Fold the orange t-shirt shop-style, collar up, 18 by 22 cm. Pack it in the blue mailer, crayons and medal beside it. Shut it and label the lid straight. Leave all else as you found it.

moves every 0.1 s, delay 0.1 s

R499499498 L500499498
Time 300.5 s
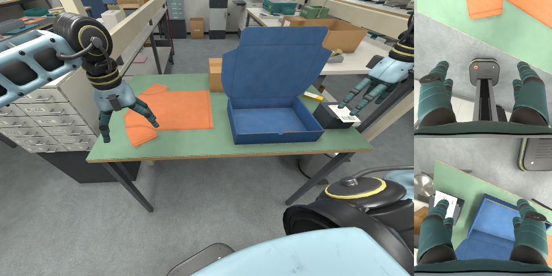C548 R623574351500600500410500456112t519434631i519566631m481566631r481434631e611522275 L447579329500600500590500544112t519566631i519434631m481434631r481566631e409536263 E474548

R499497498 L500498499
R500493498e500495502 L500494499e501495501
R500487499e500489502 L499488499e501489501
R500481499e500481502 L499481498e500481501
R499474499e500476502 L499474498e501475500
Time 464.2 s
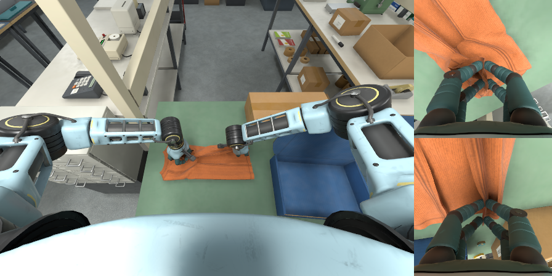C560 R544667329532592523492478597000t518497631i519511631m481508633r481493633e582567301 L473661315501600499435500424000t519508632i519493632m481497631r481513632e407576291 E500560

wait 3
R501501499 L500503498
R501502498500500501500 L500507498501502501500
R501503498 L499509498
R500503497501500502500 L499510498501503501500
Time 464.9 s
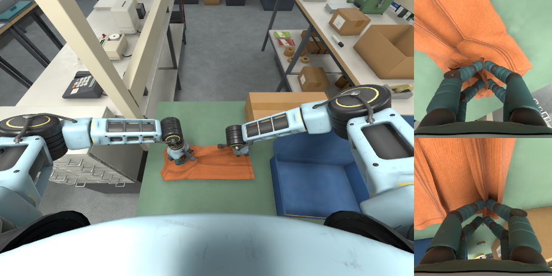C560 R544668329531592523492478597000t518497631i519511631m481508633r481493633e583567301 L473662315501600499434500424000t519508632i519493632m481497631r481513632e407577291 E500560

R500503497 L499510497500503500500
R500503497 L499511497500503500500
R501503498501500501500 L499511497501503501500
R501503498501500502500 L500510498501503501500
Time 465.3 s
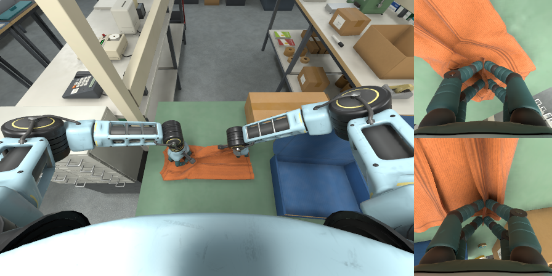C560 R544669328530592524493477597000t518497631i519511631m481508633r481493633e583568301 L473666315500600500432500426000t519508632i519493632m481497631r481513632e408578290 E500560

L500507498
R500501498500500501500
hold
hold
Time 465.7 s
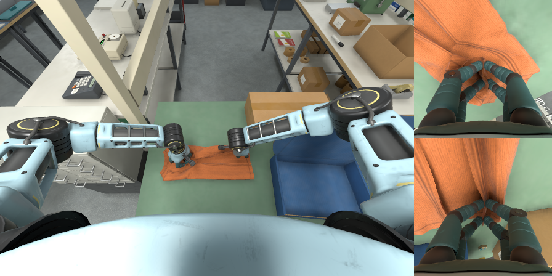C560 R544670328528593524493477597000t518497631i519511631m481508633r481493633e584568300 L473668314499600500431500428000t519508632i519493632m481497631r481513632e409579290 E500560

R500500499
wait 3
R501500499
hold
hold
Rt500521487i500468480m500465475r500535475 Lt500476486i500534476m500529479r500466479
R500499498t500506494i500484491m500483488r500517488 L501500498t500490493i500516489m500511491r500482490
R500499497499500500500t500487499i500504499m500506497r500493497 Lt500508498i500493497m500488499r500503498
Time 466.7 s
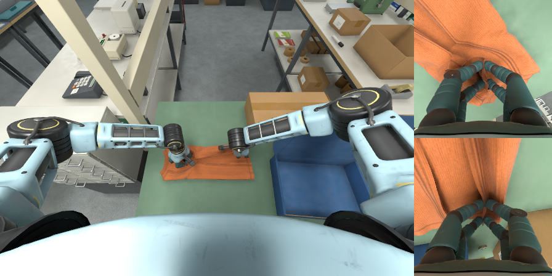C560 R544670328528593524493477597000t518496631i519511631m481508633r481493633e584568300 L473668314499600500431500428000t519508632i519493632m481497631r481513632e409579290 E500560

R500498496t500486499i500512500m500515498r500484498 L501499498t499515499i500484499m500480500r500510499
R501498495499500501500t500480500i500516501m500517499r500482499 L501499498t499516500i500482500m500478501r500513500
R500498495499500501500t500488501i500512501m500513500r500487500 L501498497500500499500t500510501i500486501m500485501r500511501
R500499495t500494501i500505501m500505500r500495500 Li500495500m500494500r500505500
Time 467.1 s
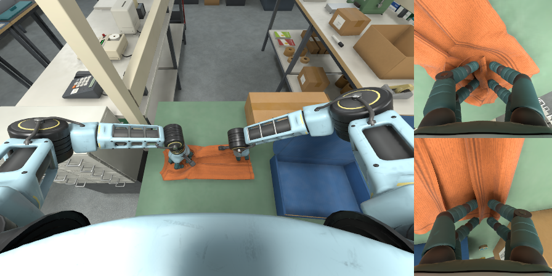C560 R544670327528593523493478597020t518482630i519519630m481518631r481482631e584568300 L473668314499600500431500428022t518520631i519482631m481482631r481519630e409579290 E500560

R500499495r500499501 L501499497t500500501i500499500r500501500
R500498495499501500500t500502499i500496499m500495499r500504499 Lt500499500m500501500
R500498495t500507498i500488497m500488497r500511497 L501499497
R500498496499500501500t500501500i500499500m500500501r500500501
